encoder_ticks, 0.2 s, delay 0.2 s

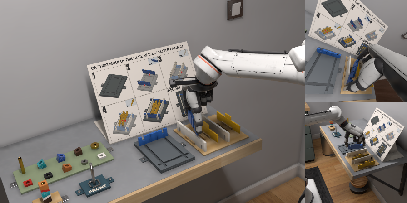R joints -23 -15 112 -48 67 34, 526 104 103, 1 1 -100, 95 -32 0, 74, tips 21 2 177, 21 134 179, 9 61 92, -14 58 83, -30 56 78. Torso joints 311. Camera -462 752 803, 79 -40 -47, -48 -87 -8
1783,1881,3324,1506,2806,2440,74,21,2,177,21,134,179,9,61,92,-14,58,83,-30,56,78,311

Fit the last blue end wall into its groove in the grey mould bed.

1679,1939,3272,1354,3002,2649,59,22,19,178,22,118,180,9,61,93,-14,59,83,-29,56,79,311
